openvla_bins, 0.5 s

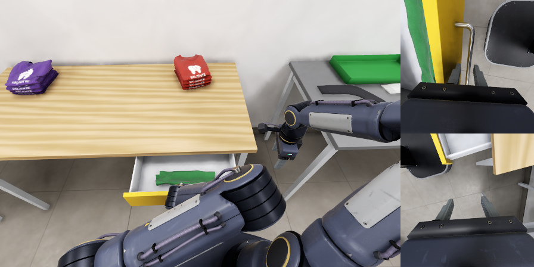R 281 85 712, 1 62 79, 13 -78 61, 66. L -71 300 797, -1 45 89, 3 89 -45, 29. Base. Head -2 52. Camera 1556, 0 -61 -79

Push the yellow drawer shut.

128 128 128 128 128 128 153 128 134 137 131 129 127 68 128 128 128 128 128
